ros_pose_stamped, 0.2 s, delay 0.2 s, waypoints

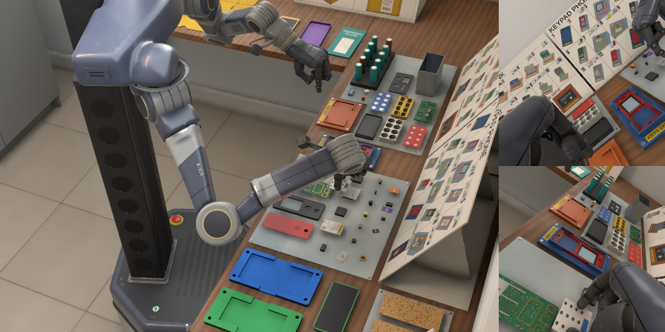R 470 -170 814, -13 5 -99, 33 95 1, 13, tips 15 29 125, 15 69 125, 6 45 63, -10 41 57, -22 41 52. L 408 116 876, 29 -14 -95, -85 42 -32, 0, tips 21 -44 80, 18 -48 124, 6 -44 74, -10 -40 66, -22 -38 59. Base. Camera 439 -1351 1992, -11 72 -69, 99 10 -6
right_pose: {position: {x: 0.4698, y: -0.1695, z: 0.8138}, orientation: {x: -0.164, y: -0.984, z: -0.014, w: 0.068}}
right_gripper: {position: 0.0128}
right_thumb: {thumb_x: 0.0153, thumb_y: 0.0288, thumb_z: 0.1246}
right_index: {index_x: 0.0154, index_y: 0.0686, index_z: 0.1253}
right_middle: {middle_x: 0.0064, middle_y: 0.0446, middle_z: 0.0632}
right_ring: {ring_x: -0.0102, ring_y: 0.0412, ring_z: 0.0570}
right_little: {little_x: -0.0216, little_y: 0.0410, little_z: 0.0516}
left_pose: {position: {x: 0.4083, y: 0.1159, z: 0.8758}, orientation: {x: -0.523, y: 0.837, z: -0.136, w: 0.088}}
left_gripper: {position: 0.0000}
left_thumb: {thumb_x: 0.0212, thumb_y: -0.0441, thumb_z: 0.0802}
left_index: {index_x: 0.0176, index_y: -0.0475, index_z: 0.1245}
left_middle: {middle_x: 0.0062, middle_y: -0.0435, middle_z: 0.0744}
left_ring: {ring_x: -0.0099, ring_y: -0.0401, ring_z: 0.0660}
left_little: {little_x: -0.0224, little_y: -0.0384, little_z: 0.0594}
base: {forward: 0.0000, left: 0.0000, turn_left: 0.000}

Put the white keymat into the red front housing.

right_pose: {position: {x: 0.4635, y: -0.0358, z: 0.8106}, orientation: {x: -0.165, y: -0.984, z: -0.014, w: 0.067}}
right_gripper: {position: 0.0000}
right_thumb: {thumb_x: 0.0161, thumb_y: 0.0366, thumb_z: 0.1227}
right_index: {index_x: 0.0163, index_y: 0.0605, index_z: 0.1235}
right_middle: {middle_x: 0.0064, middle_y: 0.0441, middle_z: 0.0638}
right_ring: {ring_x: -0.0100, ring_y: 0.0429, ring_z: 0.0558}
right_little: {little_x: -0.0214, little_y: 0.0414, little_z: 0.0510}
left_pose: {position: {x: 0.4084, y: 0.1161, z: 0.8755}, orientation: {x: -0.523, y: 0.837, z: -0.136, w: 0.087}}
left_thumb: {thumb_x: 0.0213, thumb_y: -0.0443, thumb_z: 0.0805}
left_index: {index_x: 0.0169, index_y: -0.0482, index_z: 0.1250}
left_middle: {middle_x: 0.0060, middle_y: -0.0434, middle_z: 0.0754}
left_ring: {ring_x: -0.0099, ring_y: -0.0402, ring_z: 0.0666}
